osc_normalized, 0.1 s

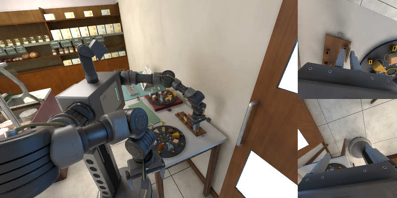R 410 -360 1141, 0 0 -100, -88 -47 0, 110. L 660 184 923, -1 0 -100, -80 -59 0, 17. Base. Camera 519 -637 1667, -21 84 -50, 98 19 -9

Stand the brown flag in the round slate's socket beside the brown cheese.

[0.000, 0.000, 0.000, 0.000, 0.000, 0.000, -1.00, 0.000, 0.000, 0.000, 0.002, -0.006, 0.000, 0.69, 0.000, 0.000, 0.000]
